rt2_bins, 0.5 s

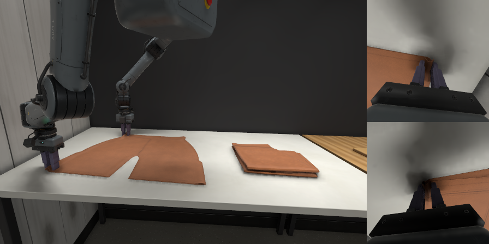R 492 -272 15, 0 0 -100, -93 -36 0, 20. L 445 173 14, 0 0 -100, 93 36 0, 19. Base. Camera -320 512 380, 45 -85 -26, -88 -47 2

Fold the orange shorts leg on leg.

0 126 126 127 128 128 128 234 125 127 128 128 127 128 238 128 128 128
